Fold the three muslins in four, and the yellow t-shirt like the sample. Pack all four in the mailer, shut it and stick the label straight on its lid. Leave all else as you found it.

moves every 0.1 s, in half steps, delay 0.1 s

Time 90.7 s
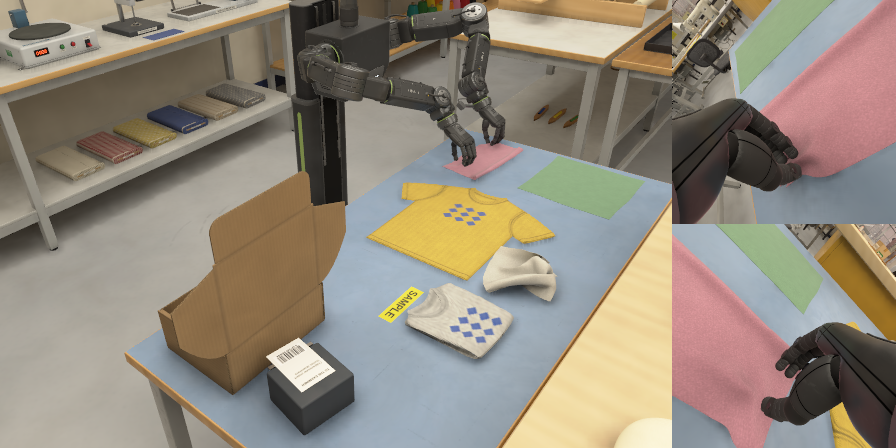C533 R592714662501600500575499434031t513518604i517561605m503561605r490562602l477563592e505645654 L624720703500600500425500566005t512472605i518456605m503454605r489459602l477458592e620640784

Li500504499m500505500
L497506503m500505500
Lm500505500
L497508503t501492498i500502499m500500499
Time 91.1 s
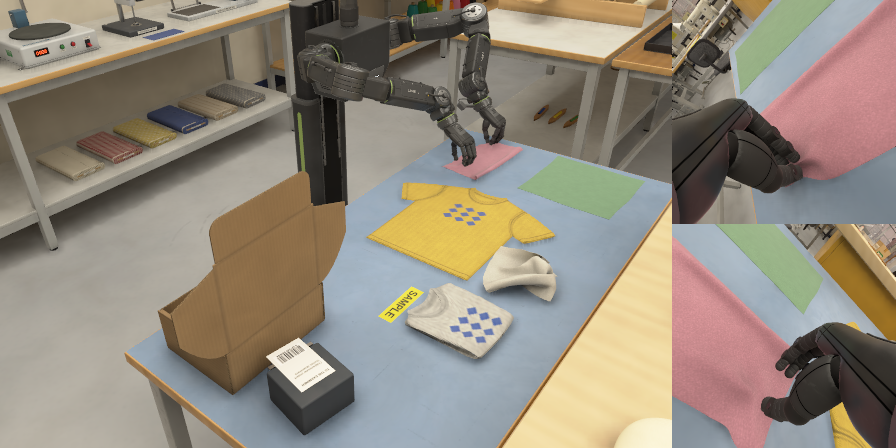C533 R592714662501600500575499434031t513518604i517561605m503561605r490562602l477563592e505645654 L624720702500600500425500566002t512474605i518461605m503459605r489462602l477461592e620641784

Lt501486496i499505498m501501498
Lt502481494i499507497m501503498
hold
hold
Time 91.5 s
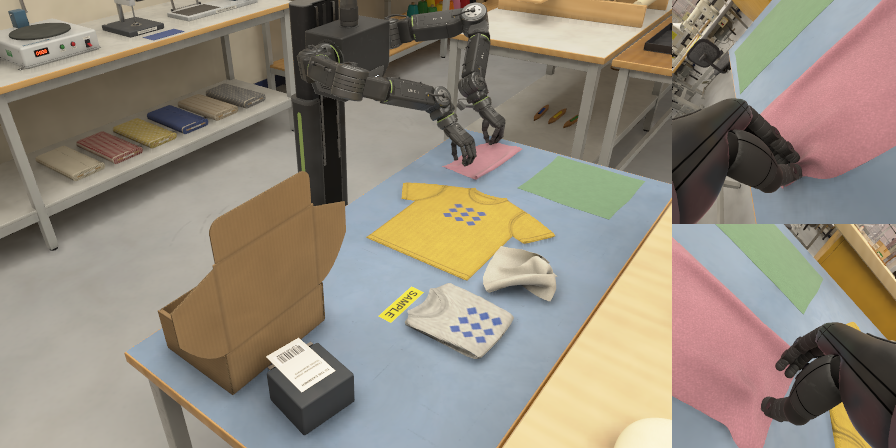C533 R592714662501600500575499434031t513518604i517561605m503561605r490562602l477563592e505645654 L624720703500600500425500566000t512472604i517461604m504458605r489462602l477461592e620641784

hold
L500500500i499507497
L501498501
L503494500500498500500
L503488500
L504482499m500504498
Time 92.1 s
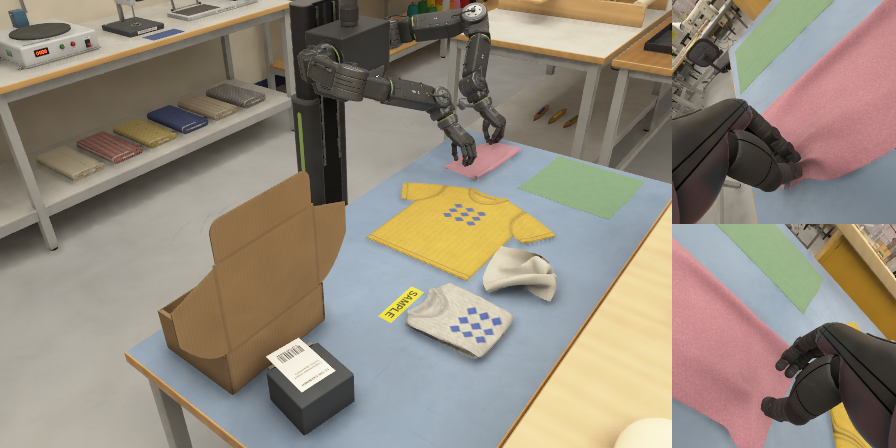C533 R592714662501600500575499434031t513518604i517561605m503561605r490562602l477563592e505645654 L624720702500600500425500566000t513472605i518462604m504459605r489462602l477461592e620640784

L506476497t502484495
L507476496499500501500
L509478495i498508496m500503499
L509480495t503484495i498509496
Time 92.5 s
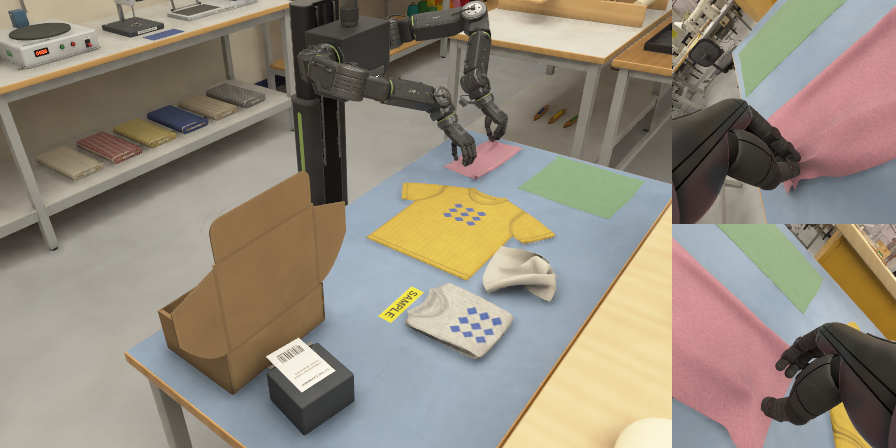C533 R592714662501600500575499434031t513518604i517561605m503561605r490562602l477563592e505645654 L625717702500600500424500565000t511470604i518461604m504460604r489462602l477461592e620639785

L511482495
L511482495
L511484495t504485494
L507486496
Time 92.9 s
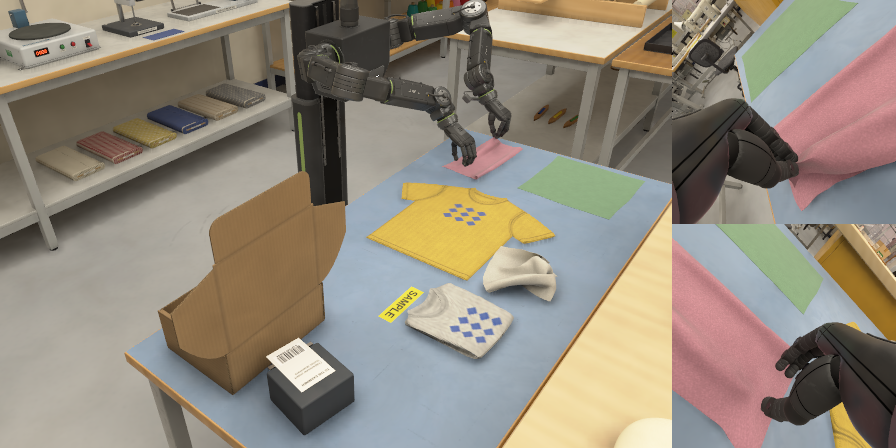C533 R592714662501600500575499434031t513518604i517561605m503561605r490562602l477563592e505645654 L628713700499600500424500565000t510469604i515460605m503460605r489462602l477461592e619638785

L506490497
L503494497
hold
L499498501
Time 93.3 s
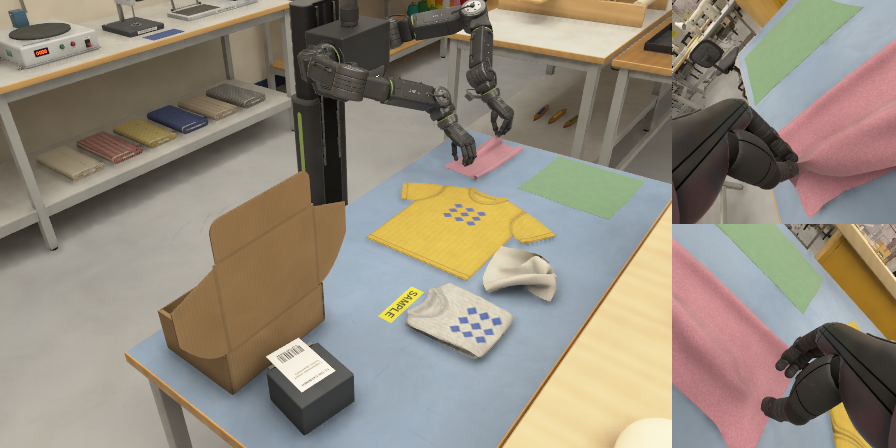C533 R592714662501600500575499434031t513518604i517561605m503561605r490562602l477563592e505645654 L629711700499600500424500565000t510469604i515460605m503460605r489462602l477461592e619637785

hold
hold
L499498501
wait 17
R496500504t500504500i500495500m500495500r500495500l500495500
R491500508
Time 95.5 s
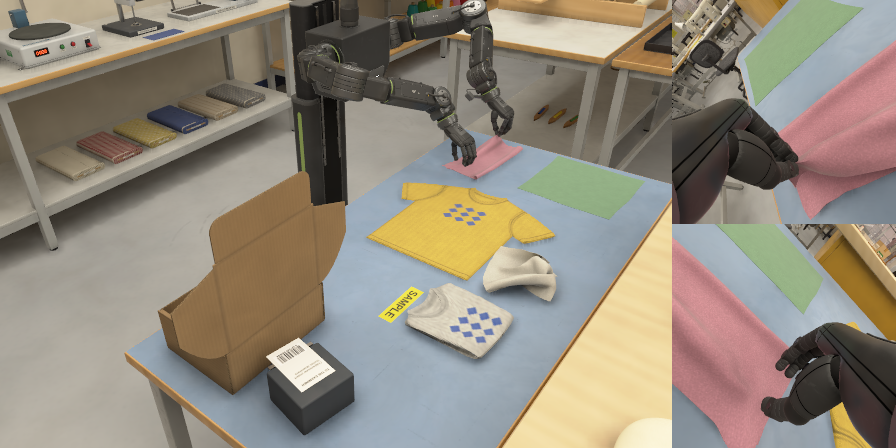C533 R592714662501600500575499434031t513518604i517561605m503561605r490562602l477563592e505645654 L629711699499600500424500565000t510469604i515460605m503460605r489462602l477461592e619637785

R485500511t500504500i500495500m500495500r500495500l500496500
R481500515t500501500i500499500m500499500l500498500
R478502518t500506499i500496499m500498499
R477502519t500499500i500499500m500499500
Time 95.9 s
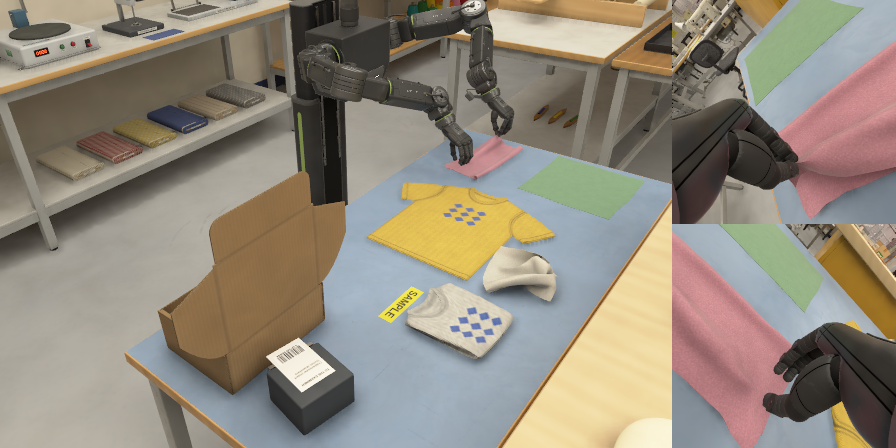C533 R590714663501600500575499434022t513522604i517556605m503556605r490556602l477558592e504645653 L629711699499600500424500565000t510469604i515460605m503460605r489462602l477461592e619637785

R475504520t500504499i500497499m500498499
R477506519t500499500i500501500m500500501
R481512515
R487516512499500501500t500499501i500502501
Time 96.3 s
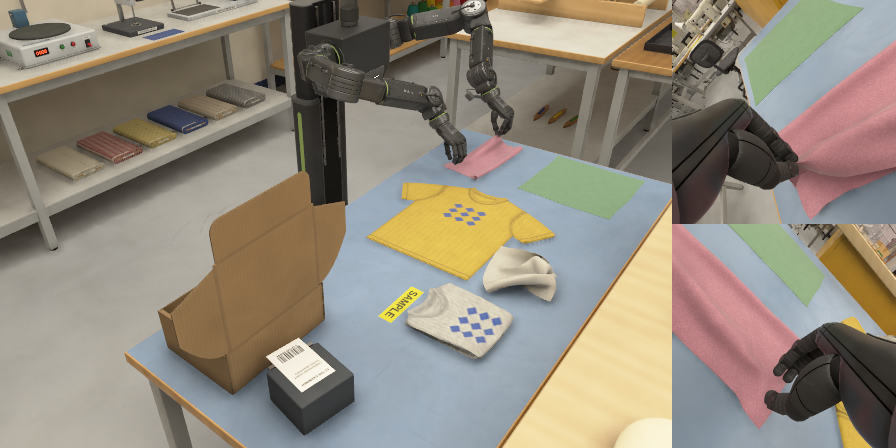C533 R586715667501600500575499434017t513525604i517553605m503555605r490556602l477557592e502646652 L629711699499600500424500565000t510469604i515460605m503460605r489462602l477461592e619637785

R491516508
R496514504
hold
R499504501
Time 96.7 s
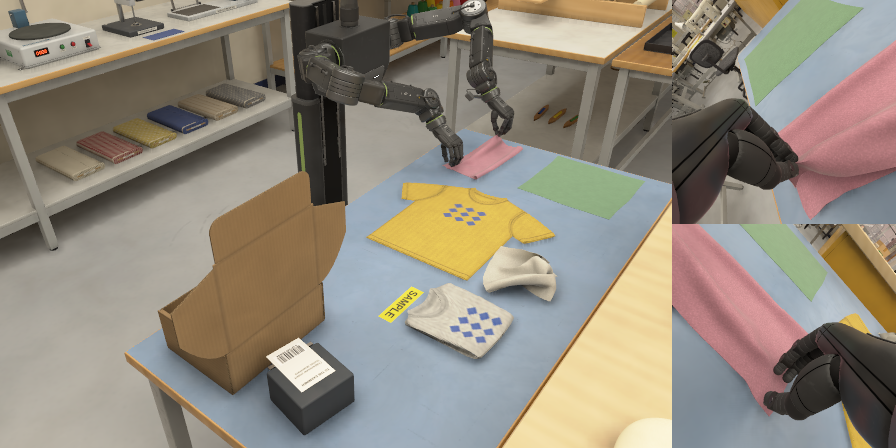C533 R584718668500600499575499434019t513523605i517555606m503555606r490556602l477557592e502647652 L629711699499600500424500565000t510469604i515460605m503460605r489462602l477461592e619637785

hold
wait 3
R499500501
R499504501
R499506501
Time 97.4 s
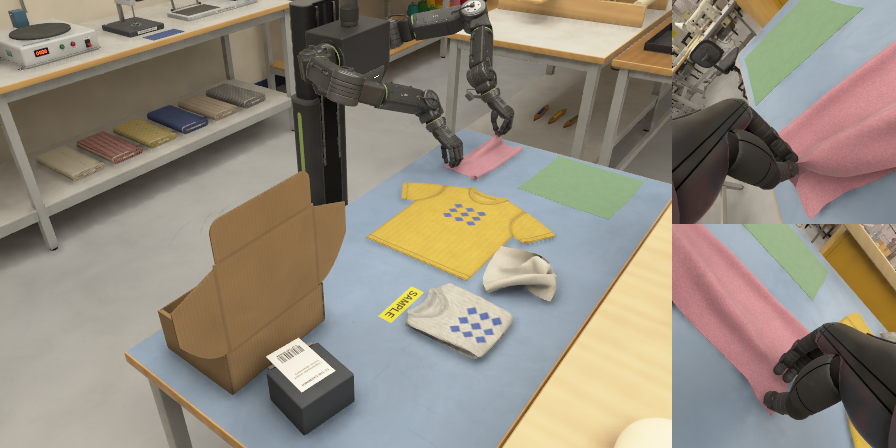C533 R584719668500600499575499434019t513524605i517555606m503555606r490556602l477557592e502648652 L629711699499600500424500565000t510469604i515460605m503460605r489462602l477461592e619637785

R499508501
R499506501
R499508501
Rm500501500
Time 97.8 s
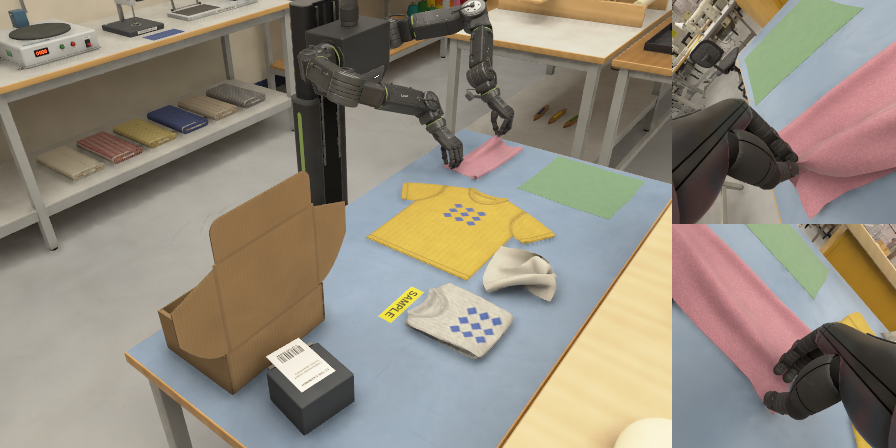C533 R584720668501600499575499434019t513524605i517555606m503555605r490556602l477557592e502649652 L629711699500600500424500565000t510469604i515460605m503460605r489462602l477461592e619637785

hold
R499506501
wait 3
Ri501501499
hold
Rt500499500
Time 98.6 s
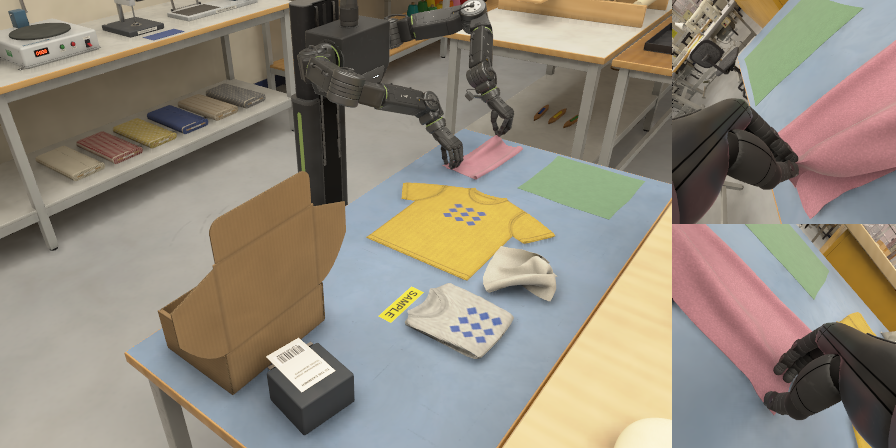C533 R584720668501600499575499434019t513524604i518555605m503555605r490556602l477557592e502649652 L629711700500600500424500565000t510469604i515460605m503460605r489462602l477461592e619637785

hold
Ri500500501
Rt500502499i499501500r500497500l500497500
Rt501507499i499499500m500499500r500496500l500496500
Rt501512497i499496499m500497499r500496500
Rt501512497i500495499
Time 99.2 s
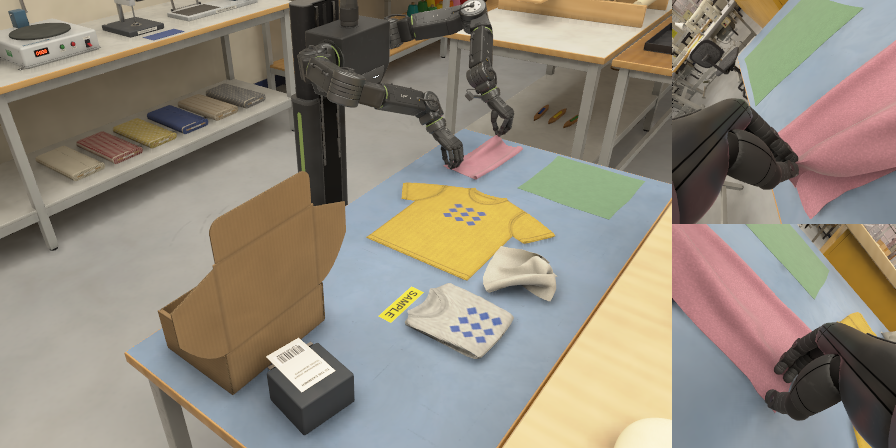C533 R584720668501600499575499434015t513527604i517555605m503554605r490553602l477554592e502649652 L629711699499600500424500565000t510469604i515460605m503460605r489462602l477461592e619637785

Rt500507498i500497499l500498500
Rt500500501r500498500
Rt500496502i500502501m500500501
Rt500495502l500499500
Rt500495501r500499500l500498500
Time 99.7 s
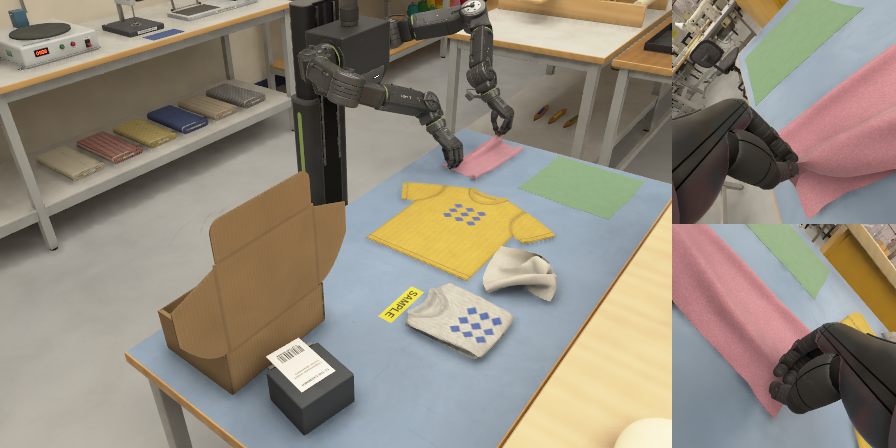C533 R584720668501600499575499434006t513534602i517552604m503552604r490550602l476552592e502649652 L629711699499600500424500565000t510469604i515460605m503460605r489462602l477461592e619637785

Rm500500501r500499500
Rt499496501
Rr500499500
Ri500502501
Rt500497501
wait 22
Rt500499500i500501500
R500506500t500504499i500499500m500499500
R501506499t501509497i500496499m500497499
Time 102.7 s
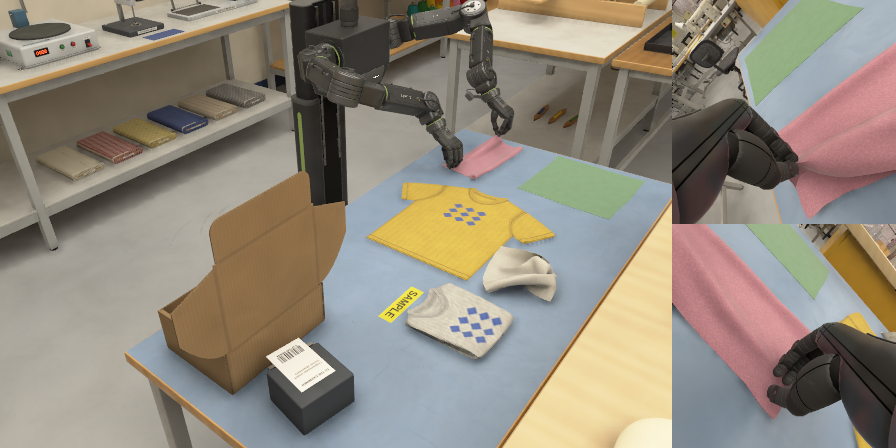C533 R584720668501600499575499434009t513531603i517552604m503551604r490548602l476550592e502649652 L629711699499600500424500565000t510469604i515460605m503460605r489462602l477461592e619637785

R503506497t501511497i500495499
R502506496t501508497m500498500l500499500
R502506496m500499500r500499500
R502506496t500504499i500498500m500499501r500498500l500498500
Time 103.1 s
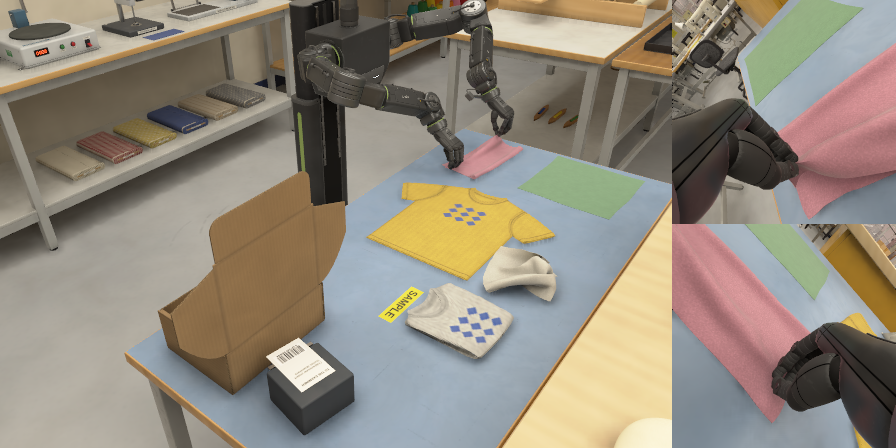C533 R585720667501600499576499434000t514539601i517548603m503547603r490548602l476550592e503649652 L629711699499600500424500565000t510469604i515460605m503460605r489462602l477461592e619637785

R499500501500500500500t499492504i500503502m500501502r500498500l501497500
Rt499495504i500501502m500499502r500495500l501495500
Rt499498503i500500502m500498502r500495500l500495500
Rt500501501i500498501m500497501r500495500l500495500
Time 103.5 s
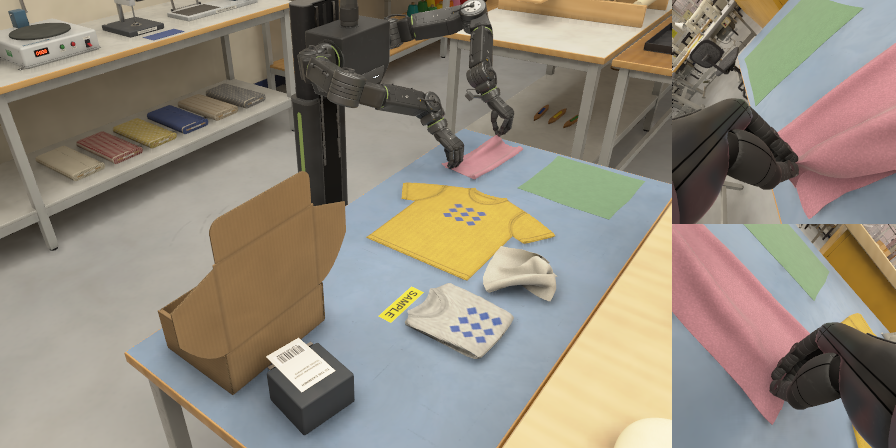C533 R585720667501600499576499434000t513536604i517547605m503546605r490544602l477545592e503649652 L629711699499600500424500565000t510469604i515460605m503460605r489462602l477461592e619637785

Rt500503500i500496500m500496500r500495500l500495500
Rt500504500i500495500m500495500
Ri500494499m500495500
Ri500493499m500495500
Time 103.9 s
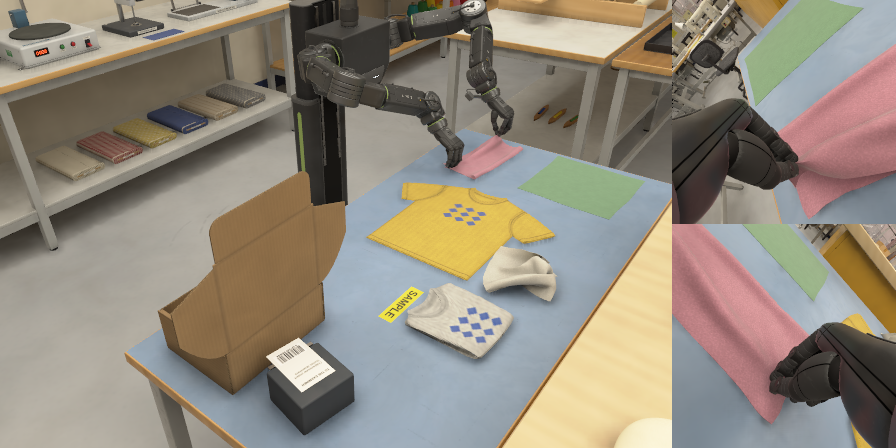C533 R585720667501600499576499434000t513537605i517545606m503542606r489539602l477540592e503649652 L629711700499600500424500565000t510469604i515460605m503460605r489462602l477461592e619637785

R497504500t500506498m500498499
Rt501513496i499491497m500497499
Rt502519493i499489496m501495498
Rt502520493i499489496m501495498
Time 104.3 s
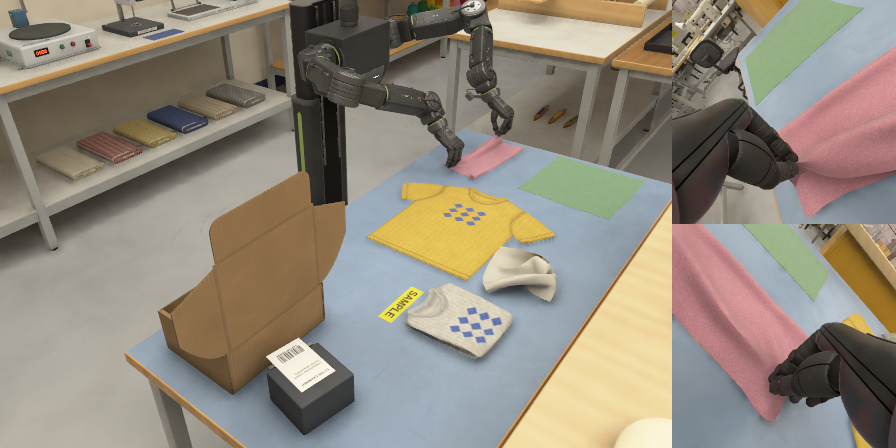C533 R585720667501600499576499435000t512537605i518543606m503539605r490538602l477540592e503649652 L629711700499600500424500565000t510469604i515460605m503460605r489462602l477461592e619637785

R497502500
R500498500i498489495m500496498
R501492499
R503486497
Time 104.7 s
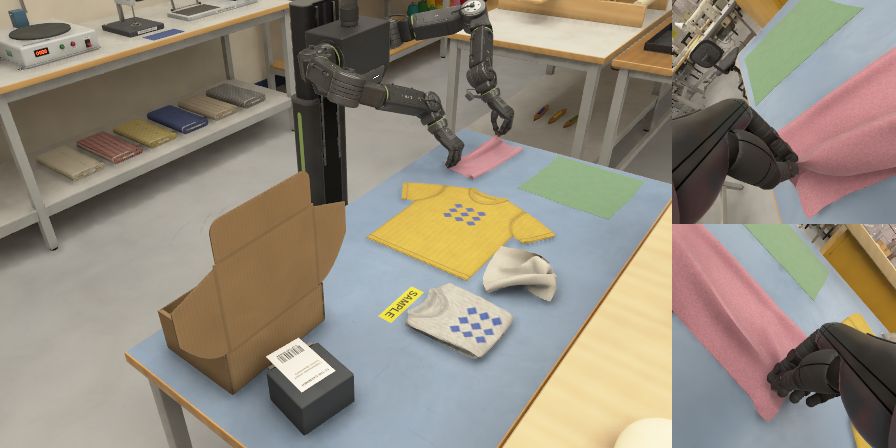C533 R585720667501600499576499434000t513540604i520542606m504537605r490538602l477540592e503649652 L629711699499600500424500565000t510469604i515460605m503460605r489462602l477461592e619637785

R503482494501500501500
R504480493
R507480490
R509480492
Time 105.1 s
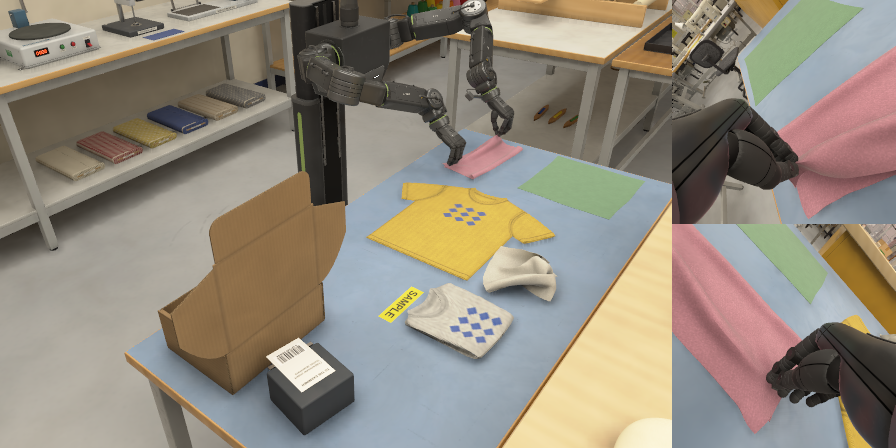C533 R586717666500600500576500435000t512541604i521542605m503537605r490538602l477540592e502648652 L629711699499600500424500565000t510469604i515460605m503460605r489462602l477461592e619637785

R510480490t500496500i497500500m500504500r500504500l500504500
R510482490
R509482489r500503500
R509484489t500499500i499496499
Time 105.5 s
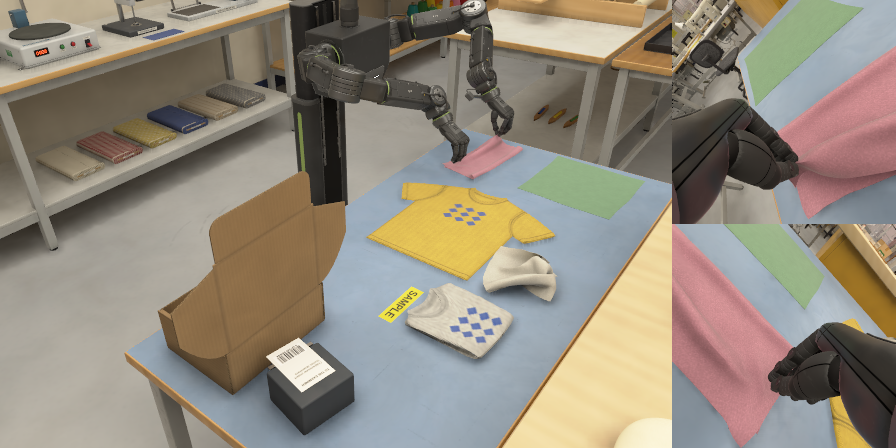C533 R588714664500600500576500435000t512539604i519545606m503539604r490542602l477543592e503646653 L629711699499600500424500565000t510469604i515460605m503460605r489462602l477461592e619637785

R507486490t500501499
R507490493500500500500
R504492496t500500499
Rt500501500
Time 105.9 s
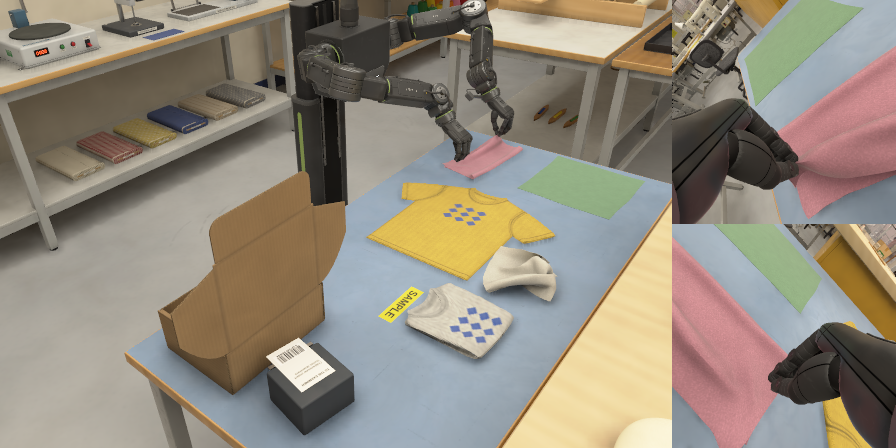C533 R590712662500600500576500434000t512539604i519544606m503539604r490542602l477544592e503645653 L629711699499600500424500565000t510469604i515460605m503460605r489462602l477461592e619637785

Rt500502499
Rt500502499
Rt500501499
hold
Rt500502499m499502501
Ri500497499
hold
Rt500501499
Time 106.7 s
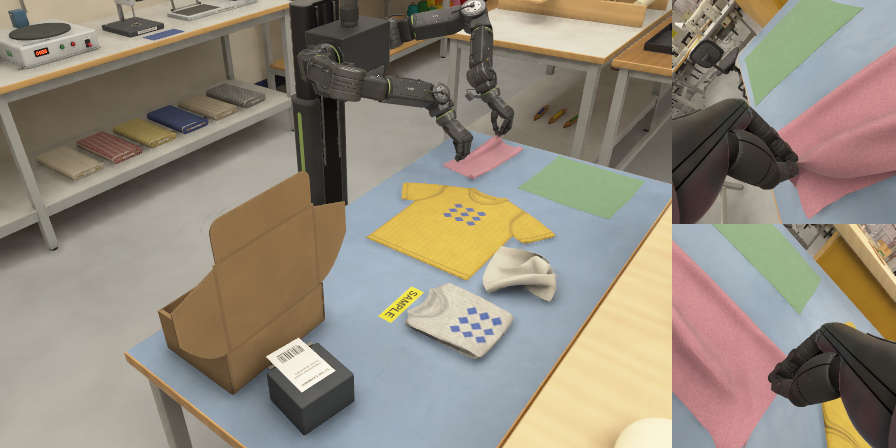C533 R590711662500600500575500434000t512538603i519543606m503539604r490542602l477544592e503645653 L629711699499600500424500565000t510469604i515460605m503460605r489462602l477461592e619637785

Rt499500499i500499499
hold
Rt500502499i500499500
Rt500502499
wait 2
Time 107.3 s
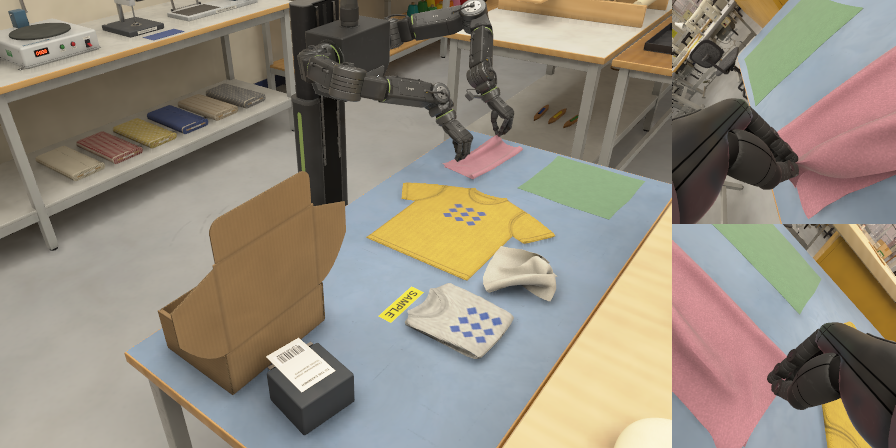C533 R590711662500600500575500434000t512537603i519543606m503540604r490542602l477544592e503645653 L629711699499600500424500565000t510469604i515460605m503460605r489462602l477461592e619637785

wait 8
R494500505t499500500i500499500m500502501r500501500l500501500
R490502510t499494501i501505501m499507501r500506500l499506500
R487504515t499486501i500512501m500515502r500510500l500509500e496498498
R482504519499500499500t499484501i500516501m500514501r500512500l500511500e497494500
R479506522i500510500e497496500
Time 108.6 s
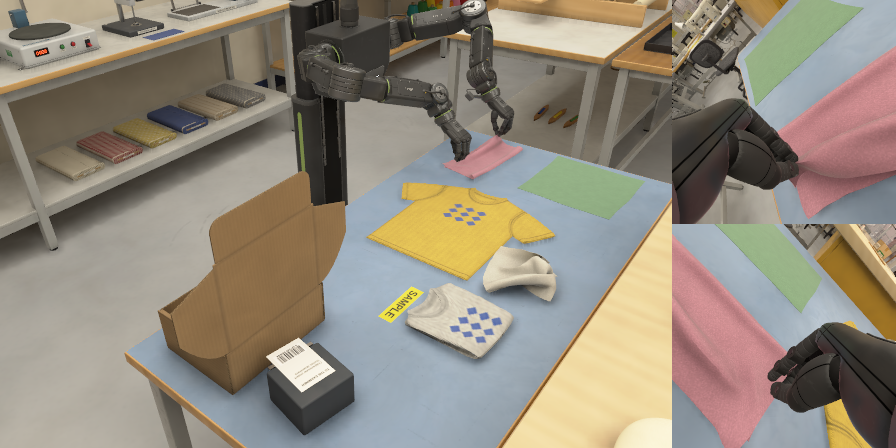C533 R589712663500600500576500434003t511532603i520548607m502547606r490548602l476549592e503645653 L629711699499600500424500565000t510469604i515460605m503460605r489462602l477461592e619637785

R475508523499500499500t501495500i499504499m501504499r500505500l500506500e492502497
R475512523
R478516523499500499500i499500499
R485520519t500500501
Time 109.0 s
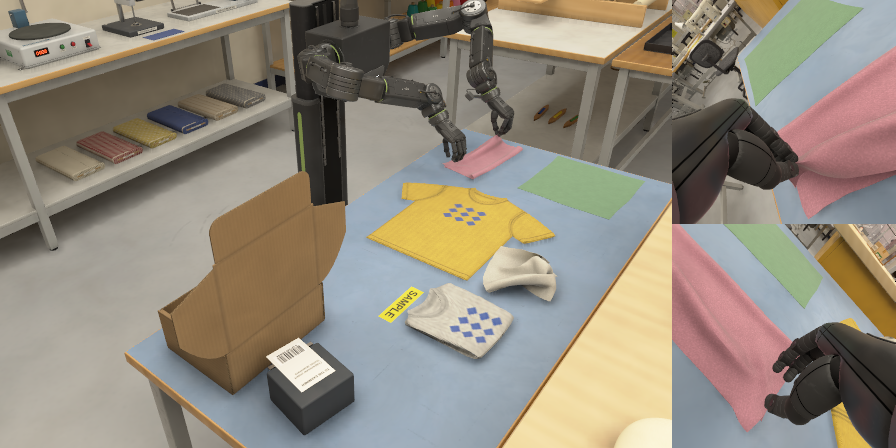C533 R585713667501600499576499434023t512521603i519557606m503556605r489556602l476558592e501645652 L629711699499600500424500565000t510469604i515460605m503460605r489462602l477461592e619637785

R490522512i499500500
R494520508t501501501i499499500
R497518506
hold
